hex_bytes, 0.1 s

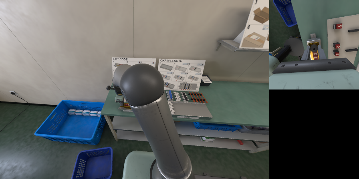R -97 573 428, 0 100 0, 14 0 99, 26. Camera 652, 0 70 71, 100 0 0

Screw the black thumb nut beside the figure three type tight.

8008008007FF80292FFFF
